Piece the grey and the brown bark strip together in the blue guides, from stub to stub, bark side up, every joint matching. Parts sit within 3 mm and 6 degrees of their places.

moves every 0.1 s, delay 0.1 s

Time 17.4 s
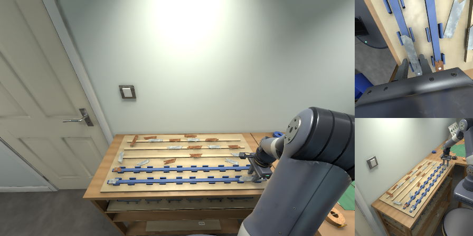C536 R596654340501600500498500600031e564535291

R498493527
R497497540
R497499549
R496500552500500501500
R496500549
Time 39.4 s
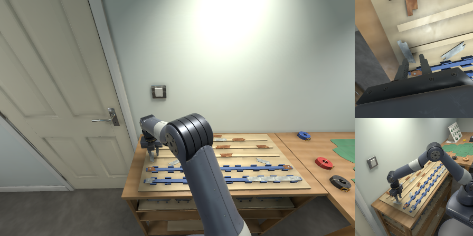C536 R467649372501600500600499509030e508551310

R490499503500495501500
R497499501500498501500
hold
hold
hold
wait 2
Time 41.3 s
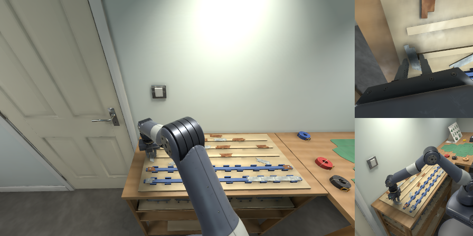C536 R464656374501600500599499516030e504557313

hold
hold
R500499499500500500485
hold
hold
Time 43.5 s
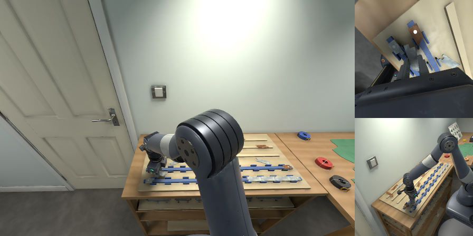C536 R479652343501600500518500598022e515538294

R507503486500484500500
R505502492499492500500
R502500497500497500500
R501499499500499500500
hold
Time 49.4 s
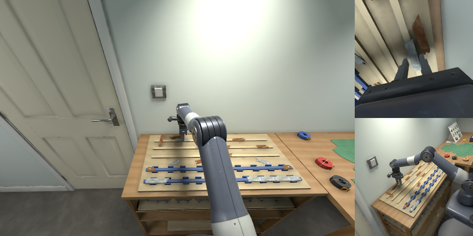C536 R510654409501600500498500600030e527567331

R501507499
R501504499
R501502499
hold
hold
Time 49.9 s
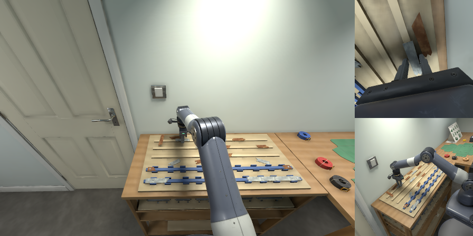C536 R510658408501600500498500600030e526568332

R500499499500500500485
hold
hold
hold
hold
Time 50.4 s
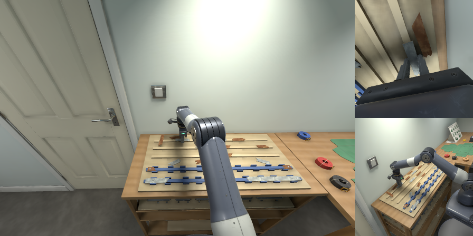C536 R510658408501600500498500600022e526569332

hold
R501495499500500500504
R502490499
R503487497
R506486494
R513488487
R522491479
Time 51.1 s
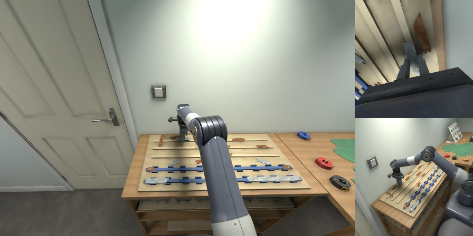C536 R511653407501600500498500600022e527566330

R532495468
R540497460
R544498456
R546499454500501500500
R547499453
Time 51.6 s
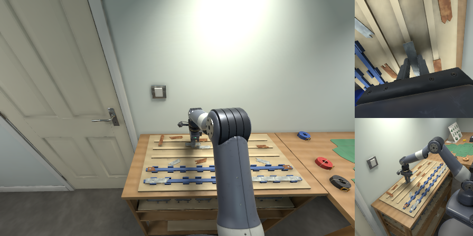C536 R528651390501600500498500600022e536550318

R547499453
R546499453
R547499453
R546500454
R546501454
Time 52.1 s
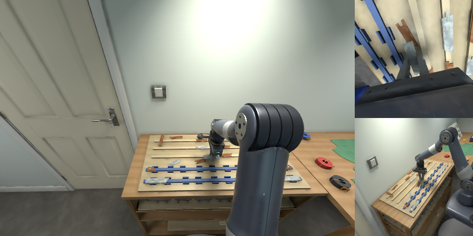C536 R551651368500600501499499600022e547538302

R544502456
R541503460
R532505468
R524505477
R515504485
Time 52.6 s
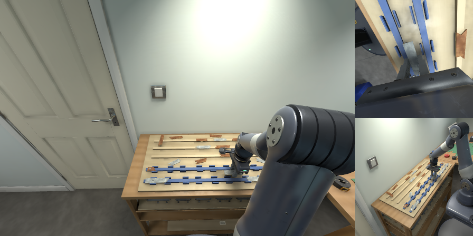C536 R575653344500600501499499600022e555533290

R508503492
hold
R501500499
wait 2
R500500500
hold
R500501501
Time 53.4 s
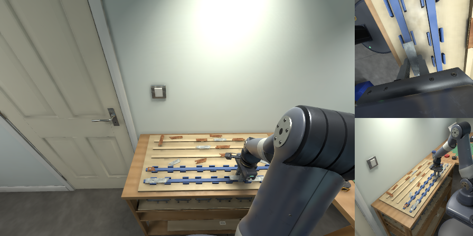C536 R579654339501600500499500600022e557533289

hold
hold
hold
R500503499
R501506498500499500500
R501506498
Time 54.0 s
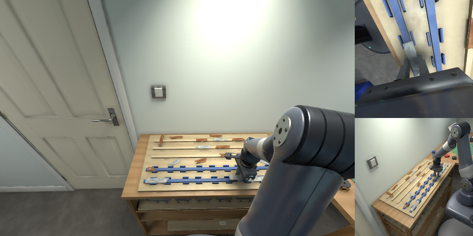C536 R579655340501600500499500600022e557533290

R500503499
R500503500
R500503500
R502502499
R503501499
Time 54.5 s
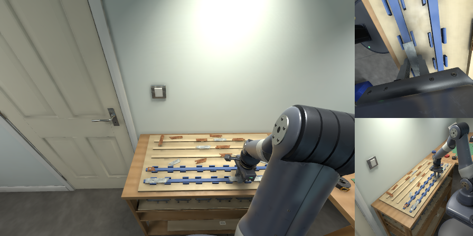C536 R579658339501600500498500600022e558534291

R502501500
R501502500500500500510
R500502500500500500508
hold
hold
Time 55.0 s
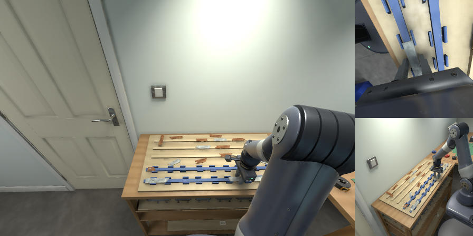C536 R580659339501600500498500600031e558534292

hold
hold
R500499499500500500485
hold
hold
hold
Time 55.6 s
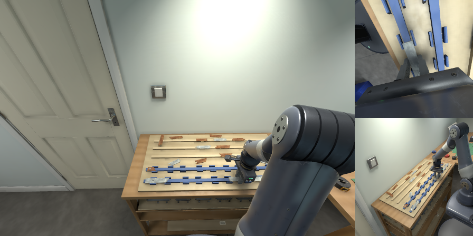C536 R580658339501600500498500600022e558534292

hold
R501500500500500500504
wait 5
R499499499
R499498499
hold
R499499500
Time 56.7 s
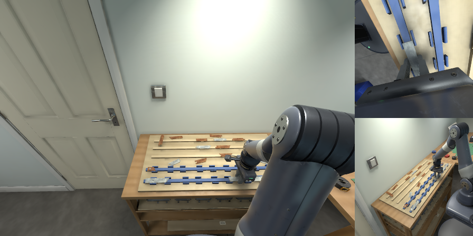C536 R580658339501600500498500600022e558534292

R499500500
R500501500
hold
hold
R500500499
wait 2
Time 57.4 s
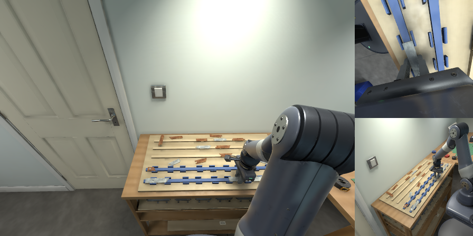C536 R579659339501600500498500600022e558534292

hold
R500500500500500500510
R500500500500500500508
hold
R500499499
hold
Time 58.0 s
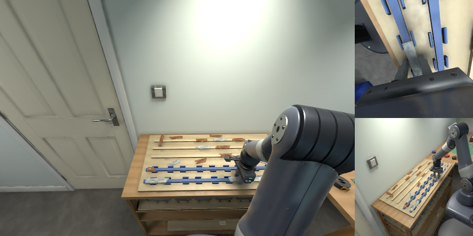C536 R579659339501600500498500600030e558534292

hold
hold
R500495500
R500491500
R499487501
R497485505
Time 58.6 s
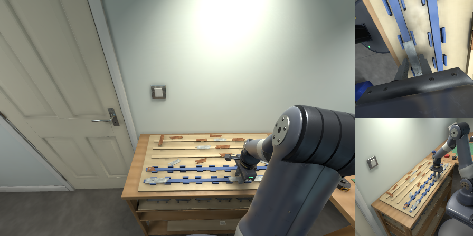C536 R579656339501600500498500600030e557534291

R491487513
R485491522
R477496533
R471499542
R468500547
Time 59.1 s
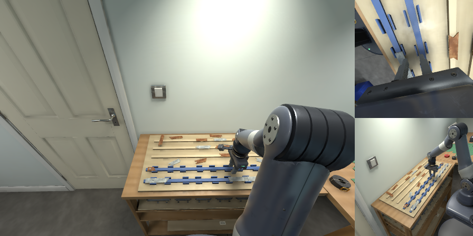C536 R571651351501600500498500600030e554534292

R468500548
R467500549
R467500549
R468500546
R471500541
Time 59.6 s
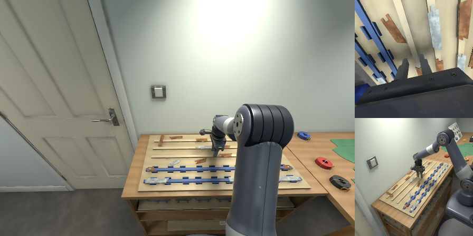C536 R554651378501600499498501600030e548543309

R477499534
R484499525
R490499514
R494500507
R498499503
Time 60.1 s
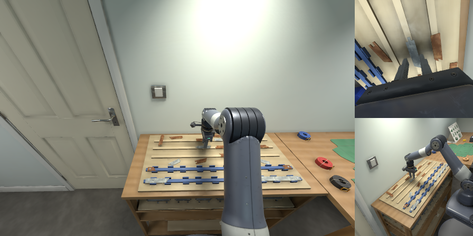C536 R544651392501600500498500600030e543551319

hold
hold
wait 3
R501499498
hold
R501499498
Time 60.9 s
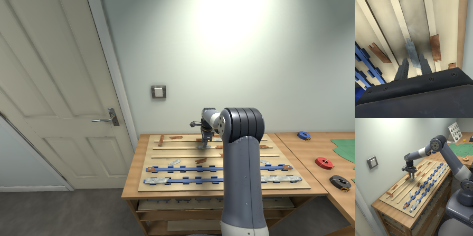C536 R544651393501600500498500600030e543551320

hold
hold
R500502499
R499507499
R499511499
R500512498
